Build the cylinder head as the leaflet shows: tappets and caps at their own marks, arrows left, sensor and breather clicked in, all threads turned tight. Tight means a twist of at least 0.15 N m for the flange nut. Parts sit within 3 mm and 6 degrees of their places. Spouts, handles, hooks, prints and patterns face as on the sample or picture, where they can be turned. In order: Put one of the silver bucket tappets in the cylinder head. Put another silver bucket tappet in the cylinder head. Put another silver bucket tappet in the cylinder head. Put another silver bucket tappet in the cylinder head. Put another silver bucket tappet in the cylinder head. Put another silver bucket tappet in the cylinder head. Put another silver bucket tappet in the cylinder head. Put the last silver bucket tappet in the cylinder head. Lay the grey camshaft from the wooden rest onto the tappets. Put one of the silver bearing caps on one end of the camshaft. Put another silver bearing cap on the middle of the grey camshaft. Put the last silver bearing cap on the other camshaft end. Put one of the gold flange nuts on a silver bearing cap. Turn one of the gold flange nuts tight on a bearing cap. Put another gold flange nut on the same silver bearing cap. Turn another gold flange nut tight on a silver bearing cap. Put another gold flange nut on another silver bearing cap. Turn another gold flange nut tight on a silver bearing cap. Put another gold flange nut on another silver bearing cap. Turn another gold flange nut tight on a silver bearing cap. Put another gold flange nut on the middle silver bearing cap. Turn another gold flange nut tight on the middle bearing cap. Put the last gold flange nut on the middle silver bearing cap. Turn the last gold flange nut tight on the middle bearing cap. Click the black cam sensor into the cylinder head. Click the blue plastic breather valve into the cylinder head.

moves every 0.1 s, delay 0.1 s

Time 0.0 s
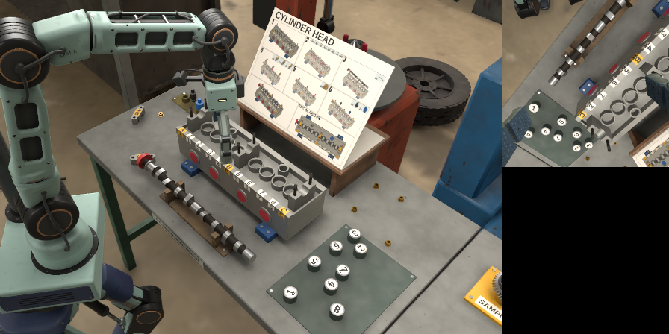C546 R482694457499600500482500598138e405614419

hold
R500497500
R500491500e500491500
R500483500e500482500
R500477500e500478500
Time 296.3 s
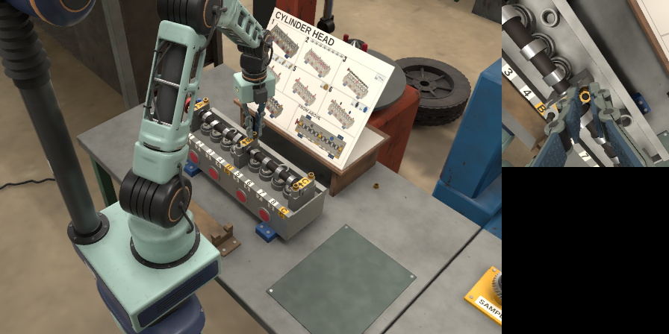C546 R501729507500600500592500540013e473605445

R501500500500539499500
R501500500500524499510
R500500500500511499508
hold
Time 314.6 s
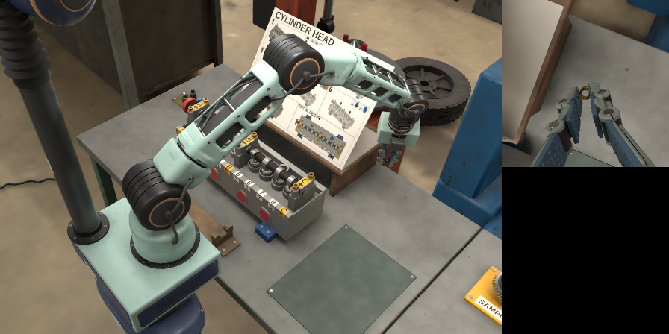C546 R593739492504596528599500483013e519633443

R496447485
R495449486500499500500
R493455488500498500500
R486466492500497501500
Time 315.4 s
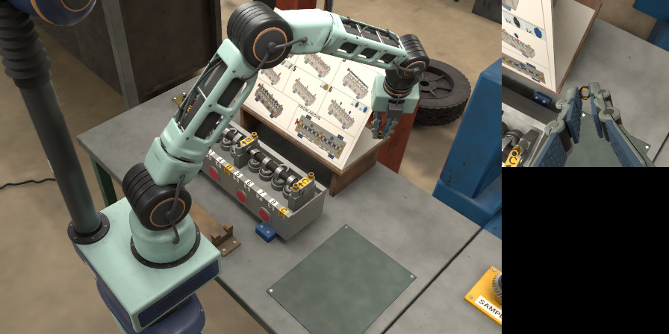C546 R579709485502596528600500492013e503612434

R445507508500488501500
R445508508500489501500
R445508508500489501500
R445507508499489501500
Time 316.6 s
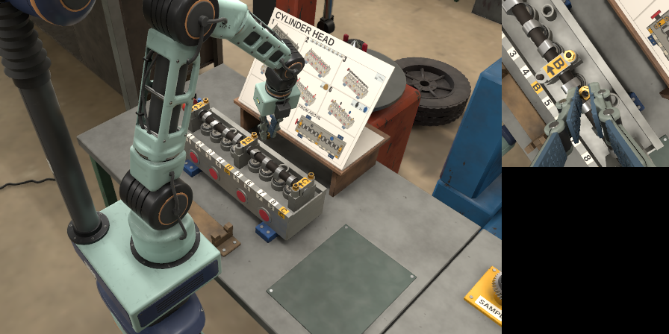C546 R507719494489596525591500541013e473597425

R460511505500492501500
R472510504500494500500
R484507502500497500500
R493504501
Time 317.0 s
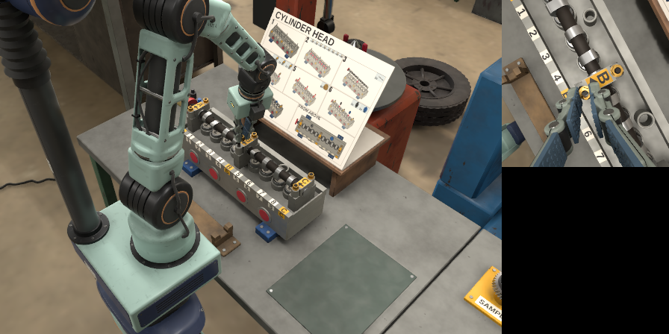C546 R493723496486596524586500550013e469596425

hold
hold
hold
R500502500
R500503500
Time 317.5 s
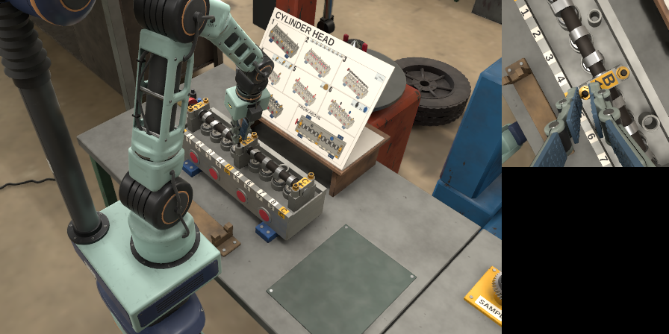C546 R491724496486596524586500551013e469596425

R500504500
R500505500
R500505500
R500505500
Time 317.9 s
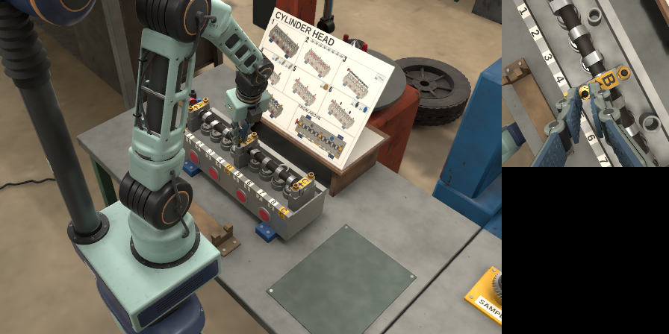C546 R491726496486596524586500551013e470596426

R500505500
R500506500
R501504500
R501503501
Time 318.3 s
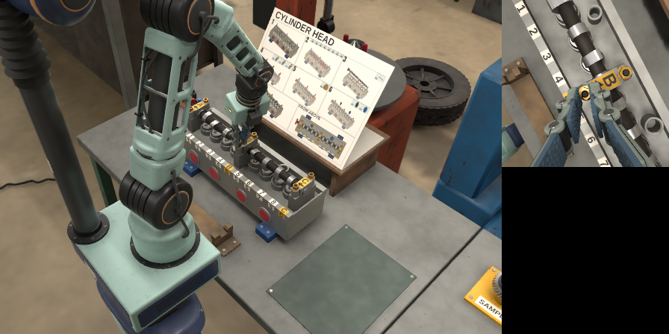C546 R491728496486596523586501551013e471597428

hold
hold
R501502501500499500510
R501502501500499500508
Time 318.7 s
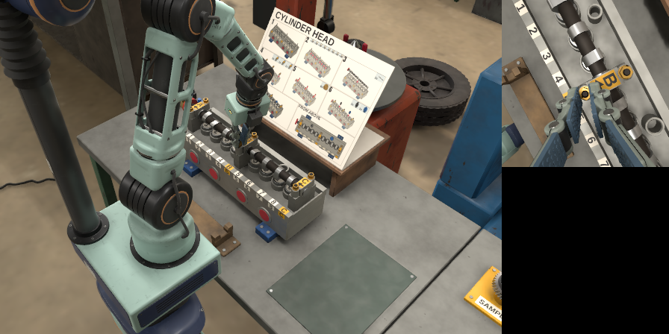C546 R491728496485596523586501551013e472597428

hold
hold
R499499499500497500500
R500500500500490500500
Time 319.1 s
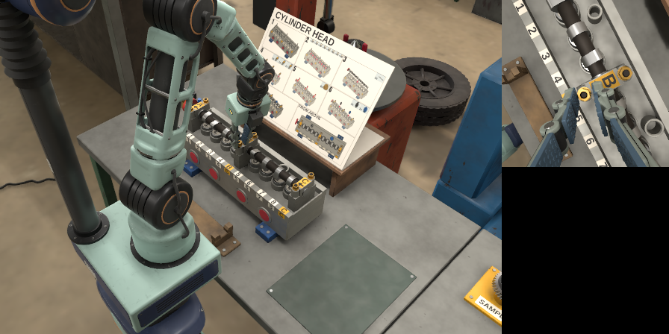C546 R491729496485596523585501552021e472597428

R501500501499478499500
R501500502499465498500
R500500502499456498500
R501500502499450498500
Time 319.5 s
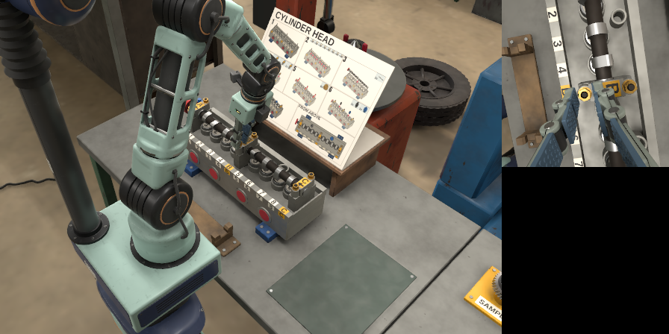C546 R491729496479597515559500581021e475599431

R500500503499448498500e517511515
R500501502499447497500
R499501501500447497500
R498500502501446497500
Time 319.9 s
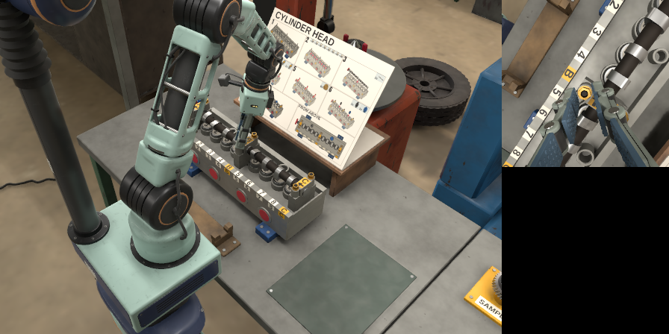C546 R492729497478598496484500599021e482603437

R498500502502447497500
R498500501502448498500
R499500500502447498500
R499500500503447498500
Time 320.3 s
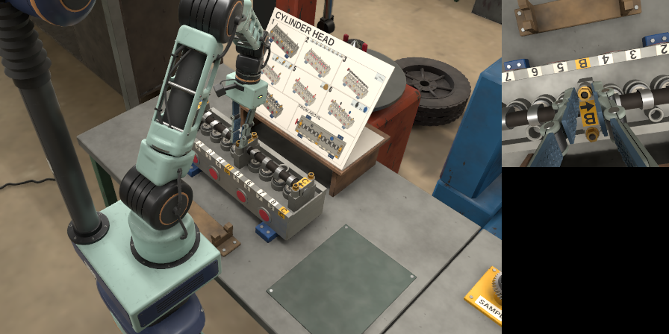C546 R491729498490598485418500558021e483605441

R498500500503448499500
R498500499503447500500
R499500499503447500500
R500500499503447501500e504497489
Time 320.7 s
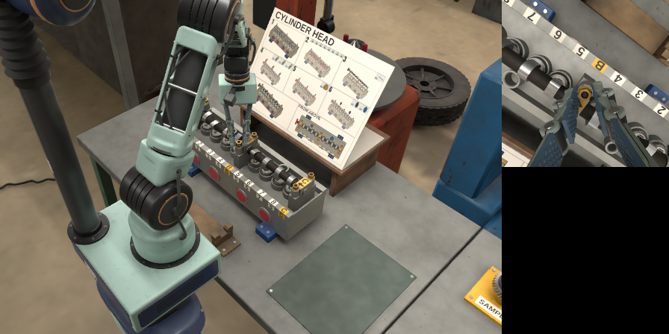C546 R490729497502599487402500482021e482604440

R499500499502447501500
R500500499502448502500
R499500499502447502500
R501500499501447503500
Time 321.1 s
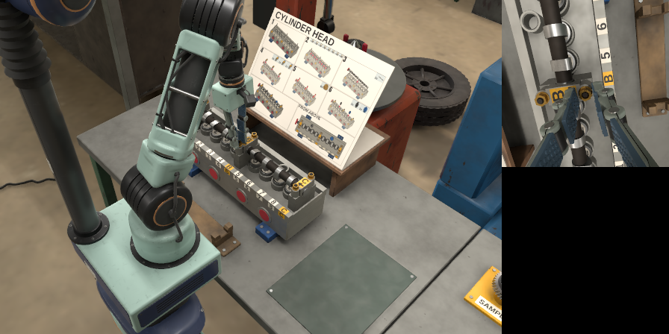C546 R490729497508600495443500418021e484603435

R501500500500447503500
R500500500500447503500
R500500499500446503500e522506488
R501500499499447503500
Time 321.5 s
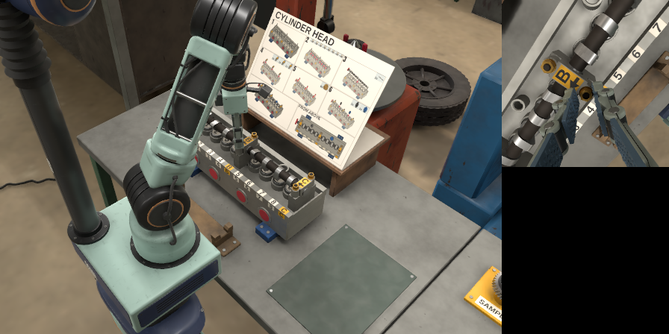C546 R490729497505600500520499402021e489603430

R501500500499451503500
R500500501499456502500
R500500501499465501500
R501500500499477501500
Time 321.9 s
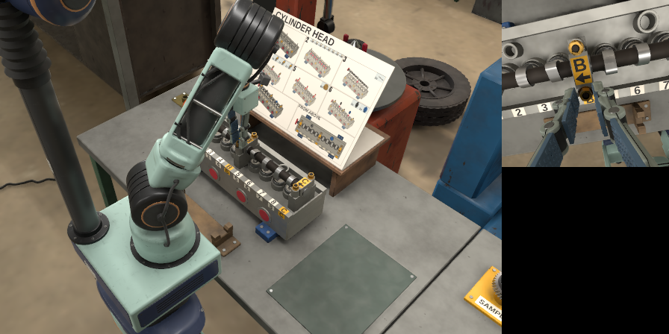C546 R491729497501600500574499433021e499607427

R500500500499487501479
hold
hold
hold
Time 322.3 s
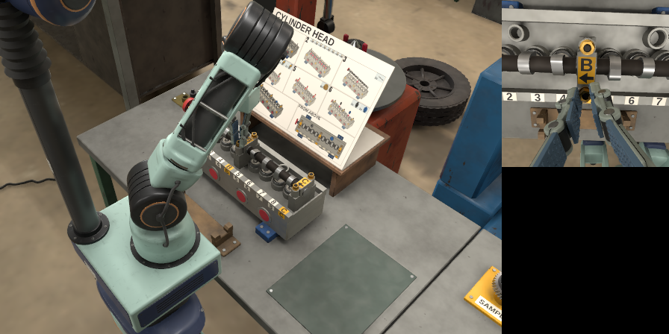C546 R491729497500600499588499452014e503610426

hold
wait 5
R499501499
hold
hold
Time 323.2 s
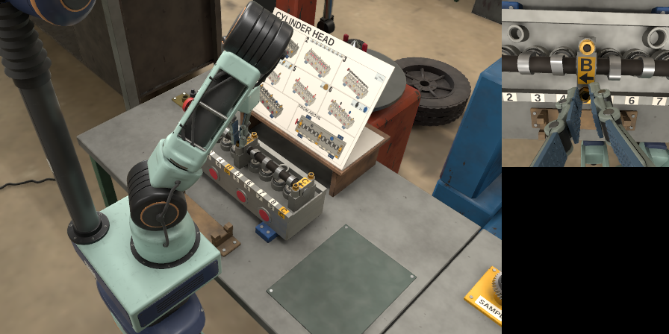C546 R491729497500600499587499451013e503610426

R499501499500519500500
R499501499500538500500
R499501499500548500500
R499501499500551500500
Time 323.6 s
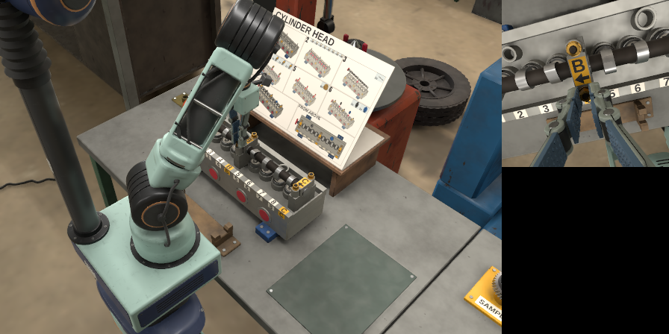C546 R491729497500600500571500429013e499608427

R499501500500553500500
R499501500499554500500
R499501500499554500500
R499501500500553500500
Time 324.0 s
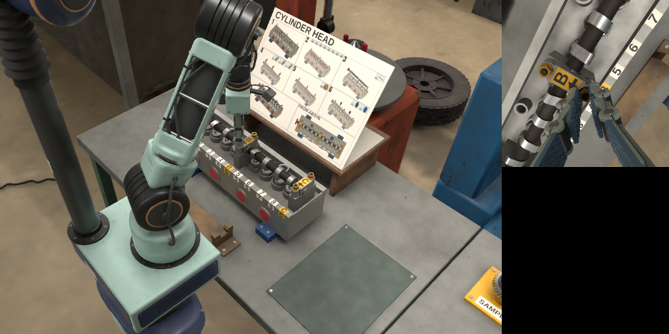C546 R491729497500600499491499400013e491604429

R499501500500554500500
R499501500500554500500
R499501500500553500500
R499501501500553500500
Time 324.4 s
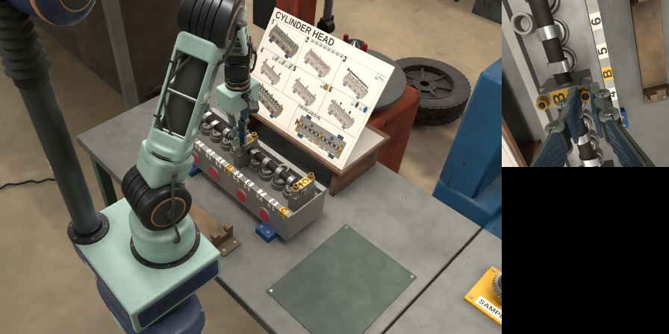C546 R491729497500600500429500430013e484602431

R499501501500553500500
R499501501500553500500
R500501501500554500500
R500501501500553500500
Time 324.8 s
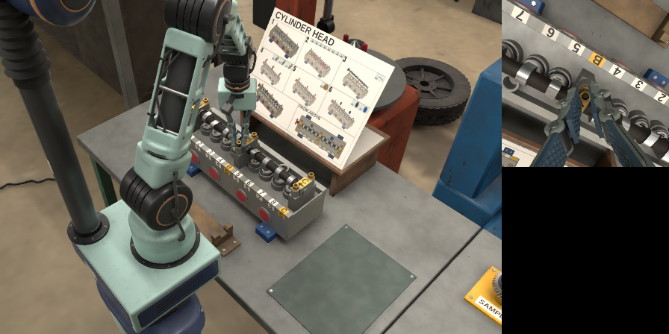C546 R490729497500600499401500511013e478601433

R500501501500553500500e494500503
R500501501500553500500
R500501501500554500500
R500501501500553499500
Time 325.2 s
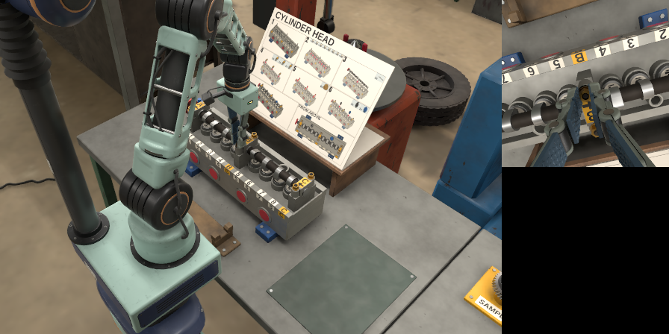C546 R490729497500600499439501579013e475600434

R500501500500554500500
R501501500501553500500
R501501500500554499500
R501501500500554499500
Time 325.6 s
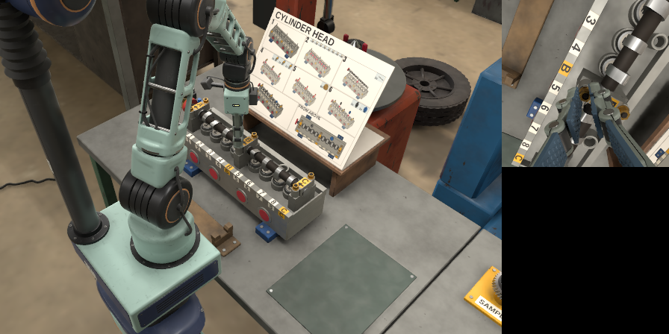C546 R490729497500600499514501599013e471600436

R501501500500553499500
R500501500500553499500
R500501499501554499500
R500501499501554499500
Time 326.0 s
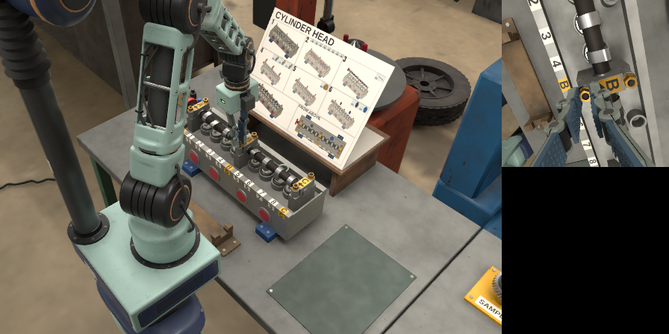C546 R490729497500600499580500559013e468600437

R500501499500553499500
R500501499500550500500
R500501499500538500500e498500501
R500501499500523500510
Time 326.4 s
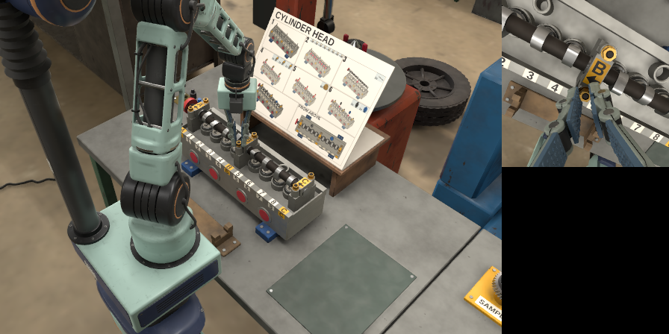C546 R490729497500600500599500488013e465600438

R500501499500511500508
hold
hold
R500500500500496500500
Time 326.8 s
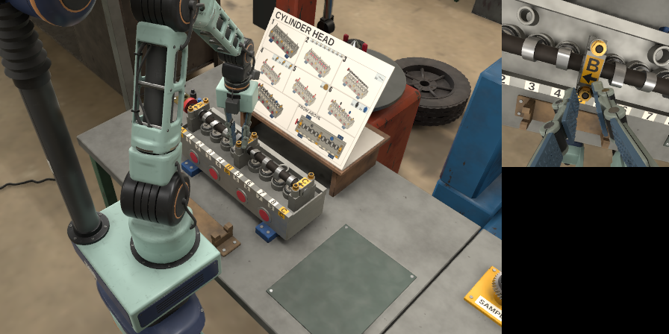C546 R490729497500600500596500474021e464600438

R500500500500480500500
R500500500500462500500
R500500500500451500500
R500500500499447500500
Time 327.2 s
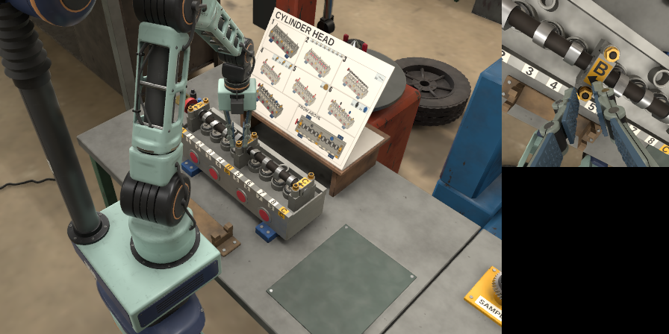C546 R490729497500600500599500512021e466600438

R500500500499445500500
R500500501500444500500
R500500500500444500500
R500499500500444500500
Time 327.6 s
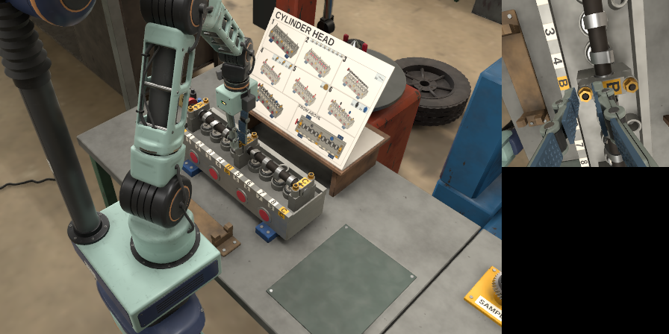C546 R490729497501600499567500574021e469600437

R500500500499445501500
R500500500499445501500
R500500500500445500500
R500500500500445500500
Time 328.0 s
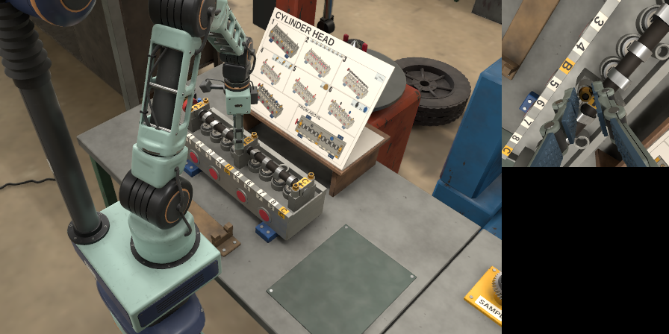C546 R490729497500600499480501598021e472600436

R500500500500445500500
R501500500500445500500
R500500500500445500500
R500500500499445500500e514502497
